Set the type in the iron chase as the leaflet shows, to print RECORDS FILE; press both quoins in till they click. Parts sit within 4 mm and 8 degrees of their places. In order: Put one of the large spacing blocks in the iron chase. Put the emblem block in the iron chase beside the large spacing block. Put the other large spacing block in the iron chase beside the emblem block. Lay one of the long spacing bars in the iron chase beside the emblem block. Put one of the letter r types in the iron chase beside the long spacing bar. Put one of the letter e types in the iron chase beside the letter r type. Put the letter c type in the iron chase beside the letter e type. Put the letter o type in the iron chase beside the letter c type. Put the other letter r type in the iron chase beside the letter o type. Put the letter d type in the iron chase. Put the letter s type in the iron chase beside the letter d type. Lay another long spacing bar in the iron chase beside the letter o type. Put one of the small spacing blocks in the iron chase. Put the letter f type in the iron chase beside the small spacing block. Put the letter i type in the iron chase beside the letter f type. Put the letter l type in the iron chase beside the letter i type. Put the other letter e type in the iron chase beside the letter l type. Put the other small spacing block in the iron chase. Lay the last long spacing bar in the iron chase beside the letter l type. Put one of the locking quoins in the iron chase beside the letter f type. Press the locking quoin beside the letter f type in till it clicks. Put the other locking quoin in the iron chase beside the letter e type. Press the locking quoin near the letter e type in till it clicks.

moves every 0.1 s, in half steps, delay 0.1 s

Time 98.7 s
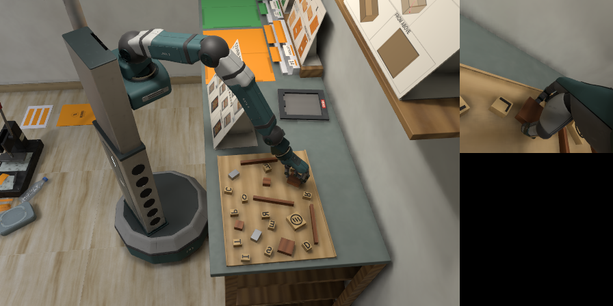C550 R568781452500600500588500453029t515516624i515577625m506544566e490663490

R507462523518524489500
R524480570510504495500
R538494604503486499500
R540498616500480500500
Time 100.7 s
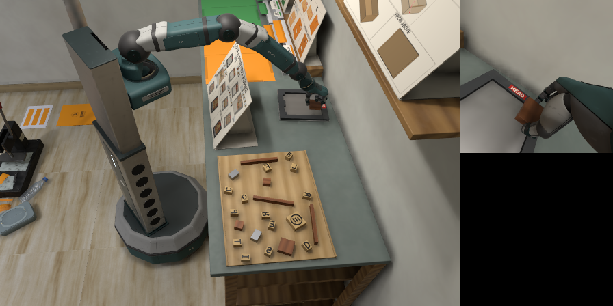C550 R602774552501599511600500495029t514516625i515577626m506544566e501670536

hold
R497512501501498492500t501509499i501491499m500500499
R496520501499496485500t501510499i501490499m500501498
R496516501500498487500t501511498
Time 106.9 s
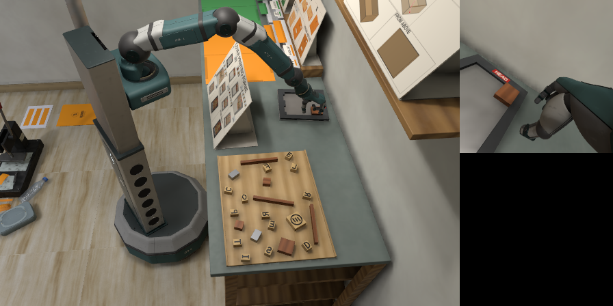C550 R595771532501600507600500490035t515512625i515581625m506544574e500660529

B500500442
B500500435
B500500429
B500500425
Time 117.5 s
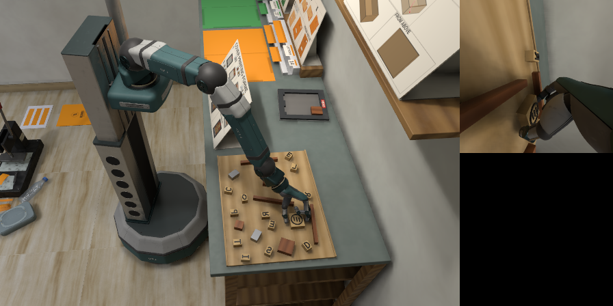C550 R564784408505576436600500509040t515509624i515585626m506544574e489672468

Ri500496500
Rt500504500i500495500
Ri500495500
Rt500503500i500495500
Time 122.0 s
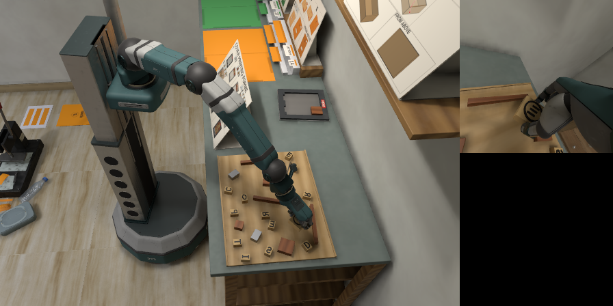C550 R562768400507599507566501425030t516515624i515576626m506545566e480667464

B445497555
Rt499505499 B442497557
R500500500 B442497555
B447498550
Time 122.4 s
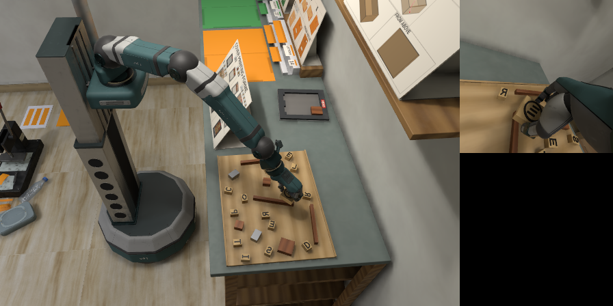C550 R556768428507599508577500436030t515515624i515576626m506545566e465667477

B457498541
R502502498 B470499530
B485499515
R503502495 B501500508
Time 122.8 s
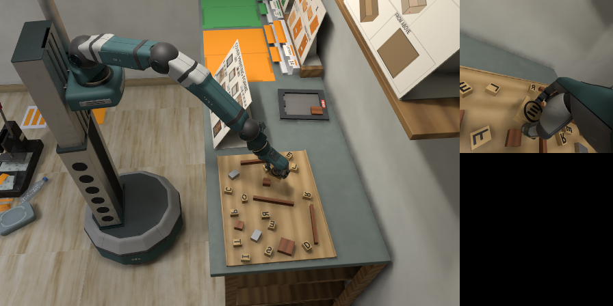C550 R547767449506599509585500447030t515515624i515576626m506545566e451667487

B517500516
R504504503 B532501533
R505502506 B544502548
R504500506 B553502558
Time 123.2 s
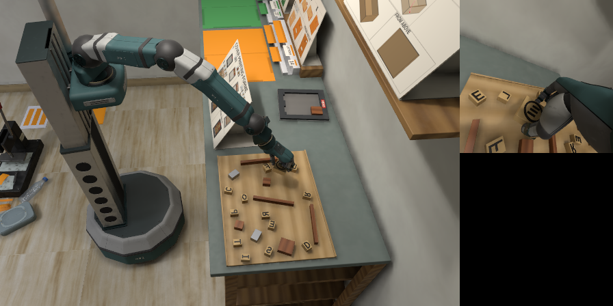C550 R556767460505599509587500451030t514515624i515576626m506545566e458667493

R502500502 B558503562
B559503565
B555503560
B548502551
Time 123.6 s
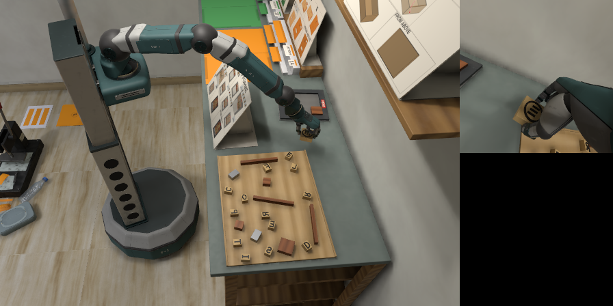C550 R587768504503599510595500468030t514515624i515576626m506545566e484667518

B537501539
R496498497 B522501524
R497496495 B508500510
R495496495
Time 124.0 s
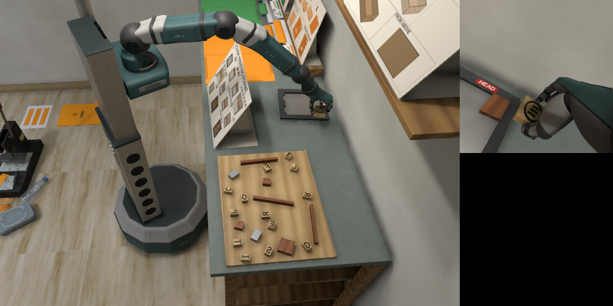C550 R603768535502599510598500480030t514515624i515576626m506545566e499667536

hold
R502500502
hold
hold
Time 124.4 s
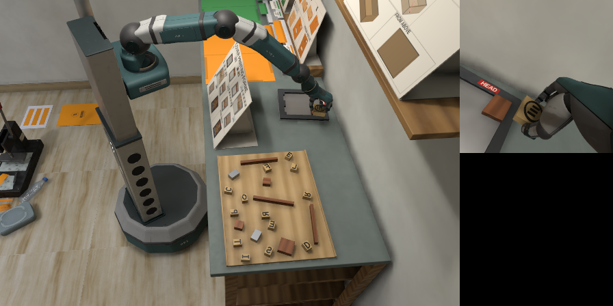C550 R603768535502599510598500480030t514515624i515576626m506545566e499667537

R497508542502494500500
R497520587502490500500t500509500i501491499m500500499
R499526606502488498500m500500498
R498524602502488498500t501511499i502489498m500500497
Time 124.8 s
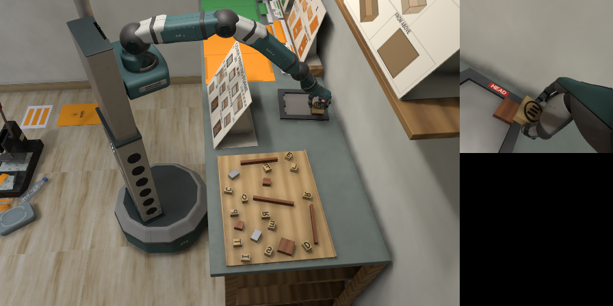C550 R602770544501599511599500484030t514515624i515576626m506545566e500668541

R497528587502490498500
R499532569502492500500i501490498
R499522541
hold
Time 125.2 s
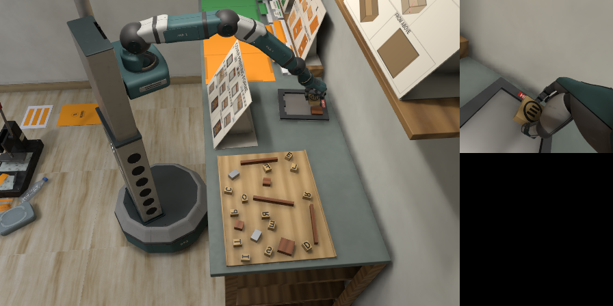C550 R602776562501599513600500491029t514516624i516576625m506545563e501674549

R499500504500500498500
R500500502
R500500502
hold
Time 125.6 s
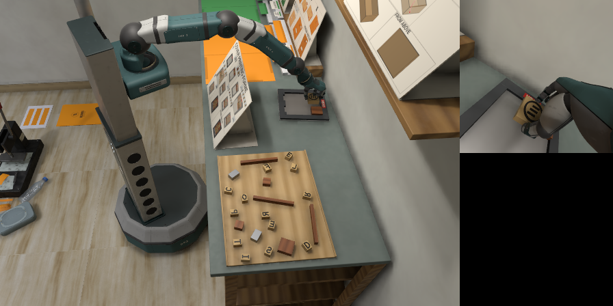C550 R602777564501599513600500492029t514516624i515576625m506545563e501674550

hold
hold
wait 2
R500500502
hold
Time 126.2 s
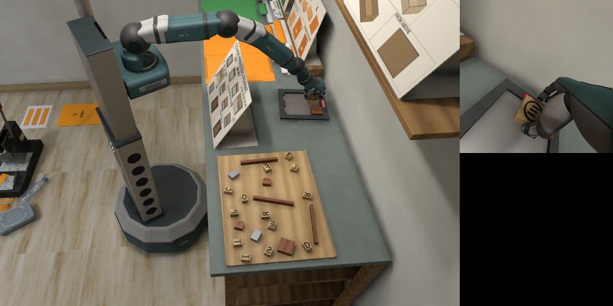C550 R602777564501599513600500492029t514516624i515576625m506545563e501674550

hold
hold
R500512500
R500524500502502500500
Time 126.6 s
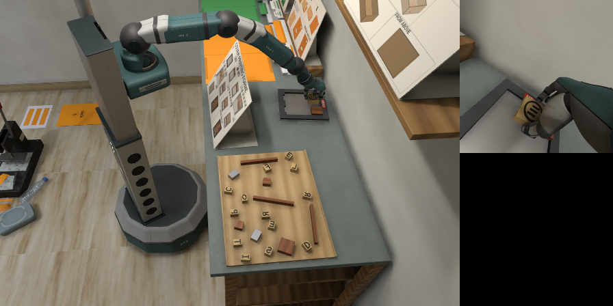C550 R602777564501599513600500492029t514516624i515576625m506545563e501674550

R500530502504504501500
R498528500504504501500
R498522498
R499514496
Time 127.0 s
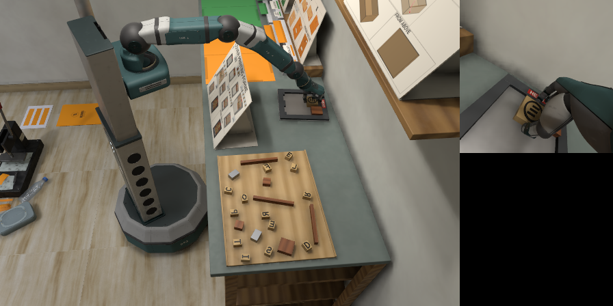C550 R602783565501599515599501489029t514516624i515576625m506545563e501679550

R501508496500500498500
R501502496
R498500498500500500500
hold
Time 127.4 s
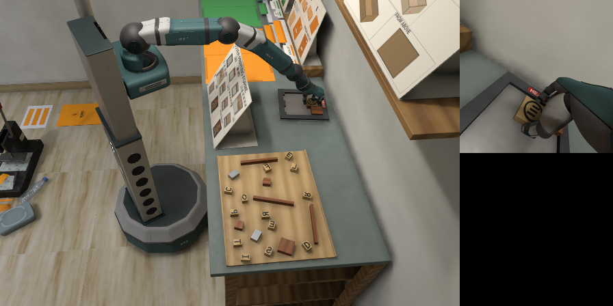C550 R602785564502599515599500489029t515516624i515576625m506545563e501681549

hold
Rt501508499i500492499
Rt500503500i500497500
Rt500499500i500501500
Rt500497500i500503500
Rt500496500i500504500
hold
Rt500499500m500499503
Rm500500506
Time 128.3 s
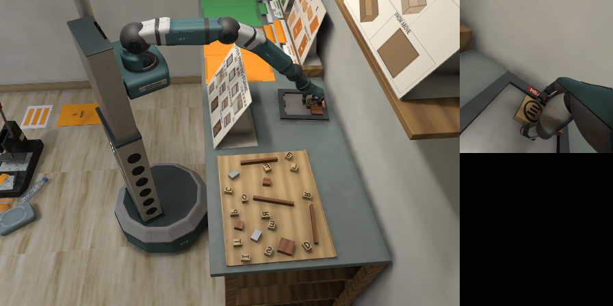C550 R602785564501599515599500489035t514512624i515580625m506545563e501681549

Rm500499507
Rm500500506
Rt501500500m500500505
R498500500
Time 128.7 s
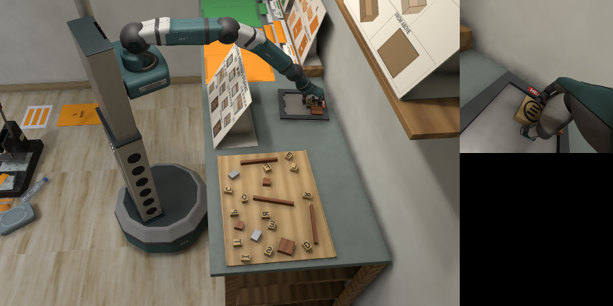C550 R602785564501599515599500489035t514512624i515581625m506544571e501681549

R498498500498498498500m500500502
R498494502498496483500
R495492505497492469500
R492490506495490460500
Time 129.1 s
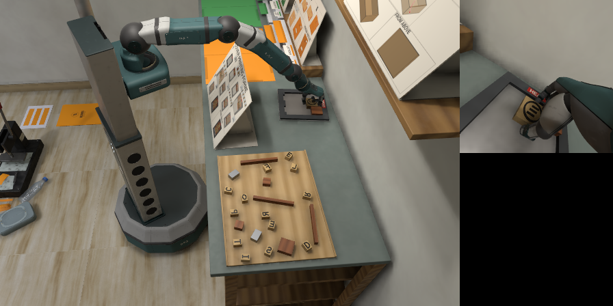C550 R602784564506599514599495491035t515512624i515581625m506544574e501679549

R494490507496492462500
R505496503497496477500
R518500500
R523502499500500498500
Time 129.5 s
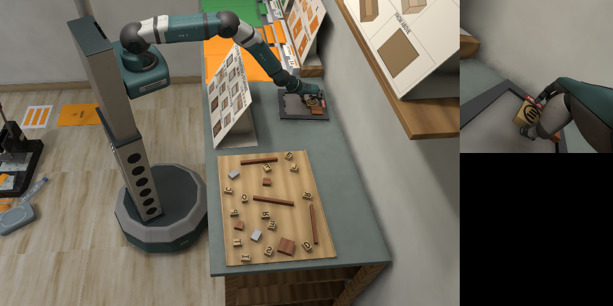C550 R602782565530595512596471497035t515512624i515581625m506544574e501676550

R521502499
R513500499
R504500499500500500500
Rt500501500
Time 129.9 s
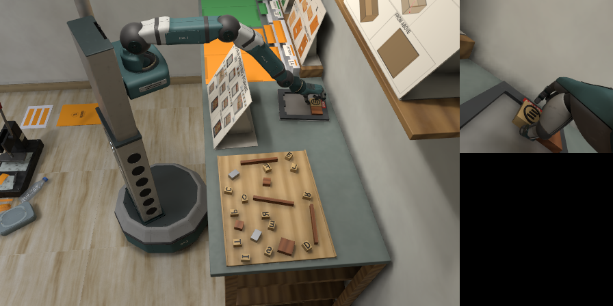C550 R606782565530595512595470497036t515511624i515581625m506544574e501679550

hold
Rt500502500
R494498501
R490494500
R486472499500500502500
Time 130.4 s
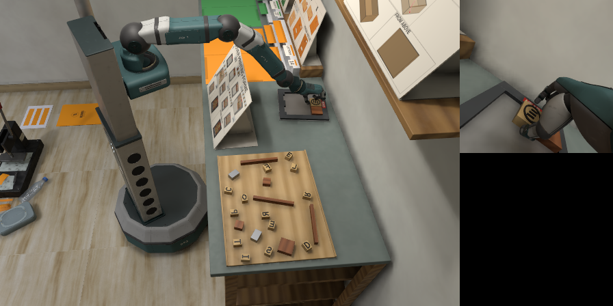C550 R606782565530595512595470497035t515512624i515581625m506544574e501679550

R483448492498500510500
R464444467494502536500
R446454447491502557500t500499500
R460472460492502543500
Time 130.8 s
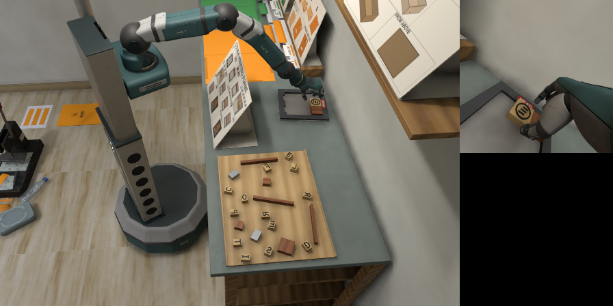C550 R599773560514599509599486496034t516513624i515581625m506544574e499667549

R483488484496500518500
R497498497499500506500
R500500498
hold
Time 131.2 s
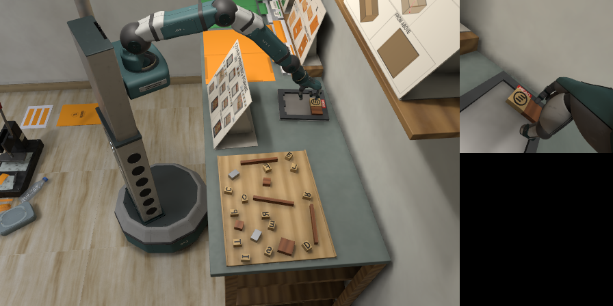C550 R595770556500600507600500496035t515512624i515581625m506544574e498661546

hold
R518452502
R534412504
R526430502
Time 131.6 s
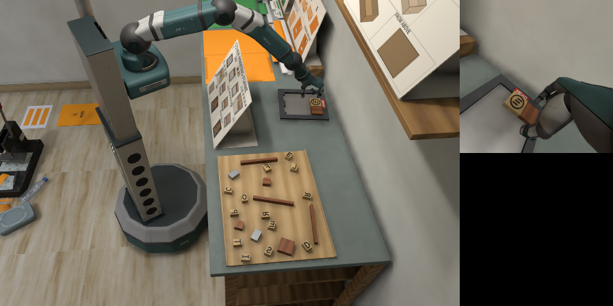C550 R598764556501600507600500496035t515512624i515581625m506544574e498660546

R510476500
hold
hold
hold
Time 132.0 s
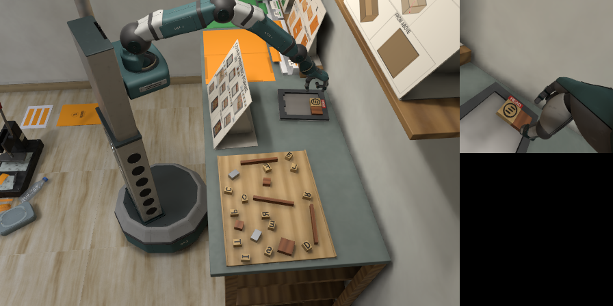C550 R600758557500600507600500496035t515512624i515581625m506544574e497657546

B492500492
B478500477
R497496495 B463501459
R493494493 B452502445
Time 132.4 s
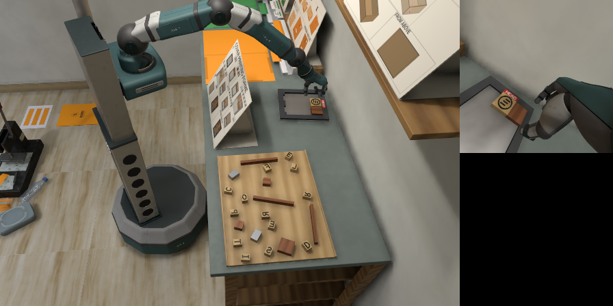C550 R596759546500600507600500492035t516512624i515581625m506544574e494658542

B445503439
R500500500 B443503438
B445503441
B453503449
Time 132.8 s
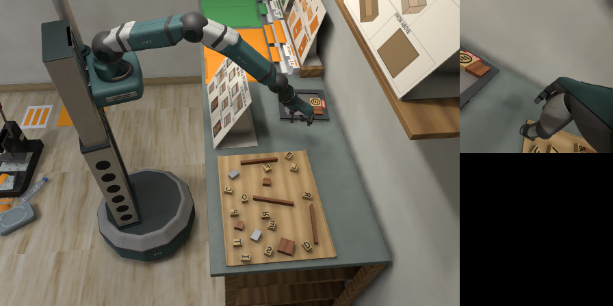C550 R573758500502600506597500474035t516512624i515581625m506544574e474657516

R500500502 B465502462
R504502506 B479501480
B495501492
R504502504 B508500488
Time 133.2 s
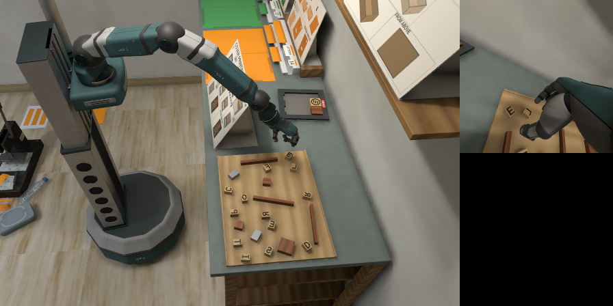C550 R557758478503600507594500465035t516512624i515581625m506544574e457657501

B518500473
R502504496 B527500457
R499502496 B535499444
R502502498 B540498433
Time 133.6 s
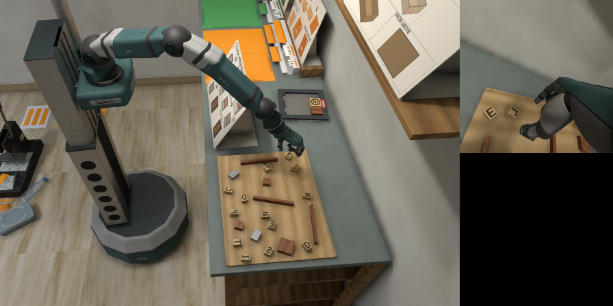C550 R561758462503600506590500457035t516512624i515581625m506544574e462657496

B544498428
B545497428
R499500498 B543497429
R499500498 B539498436
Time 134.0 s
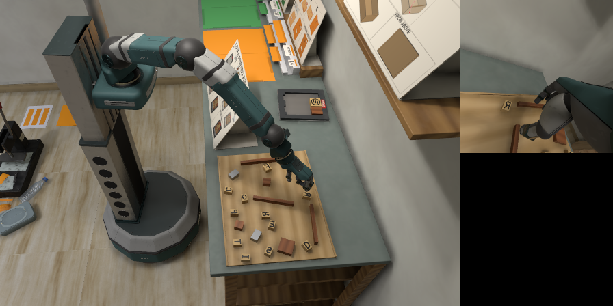C550 R564758424504600505579500439035t516512624i515581625m506544574e473657478

B534498446
B527499456
R498498501 B518499471
R499498503 B508500488
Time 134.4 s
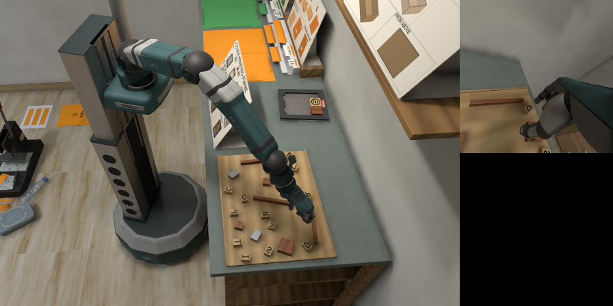C550 R561758397505600505569500427035t516512624i515581625m506544574e479657462

R499496506
hold
hold
hold
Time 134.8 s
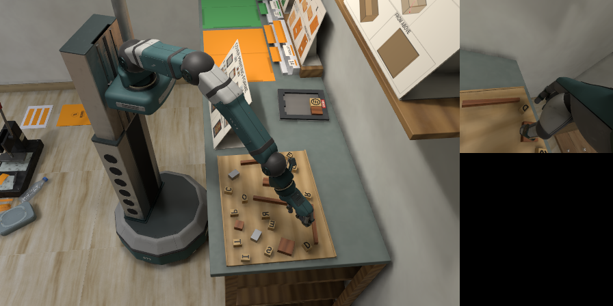C550 R560758395505600505568500427035t516512624i515581625m506544574e480657461

hold
hold
R500500500
hold
hold
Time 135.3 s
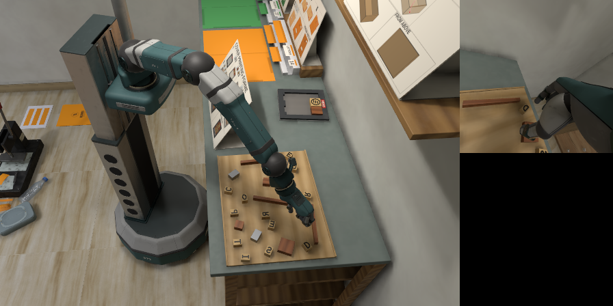C550 R560758395505600505568500427035t516512624i515581625m506544574e480657461

R490526485486478511500t500496500i500504500
R480552468473456524500
R474568462465448527500
R474568462463450524500
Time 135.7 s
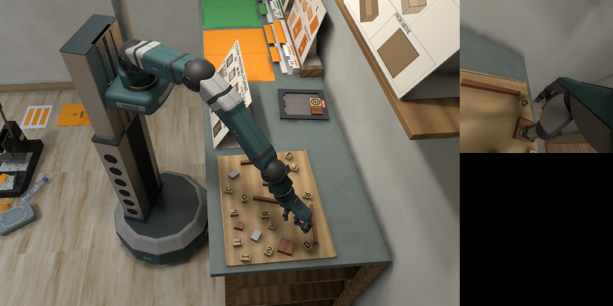C550 R557765390494599492582500443040t515509624i515584625m506544574e481662459

R478564473469464515500
R485558484479478508500
R492536491489490505500
hold
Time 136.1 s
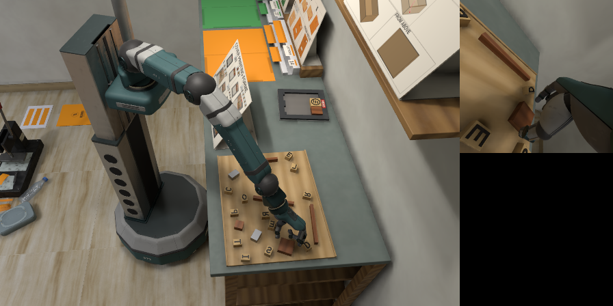C550 R553778385488595470593500464041t515508624i515585625m506544574e481672456

R498500501500500500500
R498500501
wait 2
R500500500
R500502500
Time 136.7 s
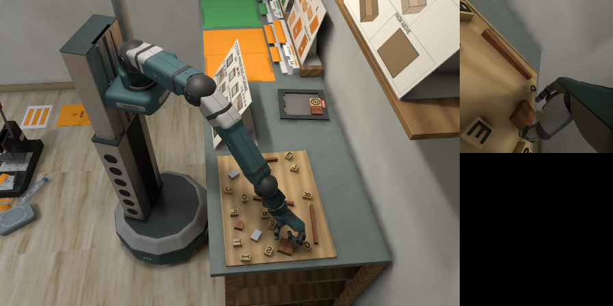C550 R553779384488595470593500464041t515508624i515585625m506544574e481673456

R501512497
R498522494
R497528492498500501500
R497526492
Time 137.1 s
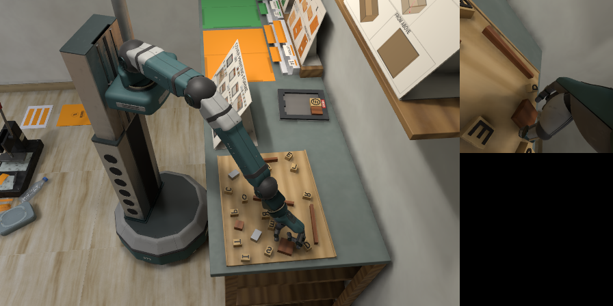C550 R553781384488595470593500464041t515508624i515585625m506544574e481676455

R500516496
hold
hold
hold
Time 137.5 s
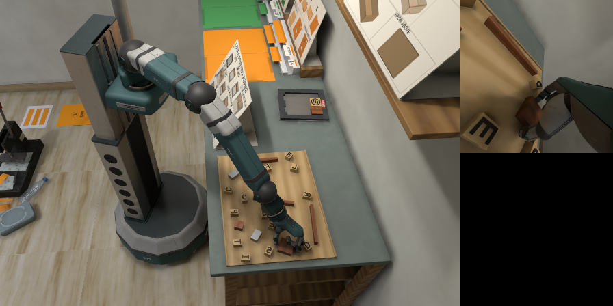C550 R552785383488594469593500464041t515508624i515585625m506544574e481680455

Rt500505500i500495500
hold
Rt500505500i500495500
Rt500504500i500495500
Ri500495500
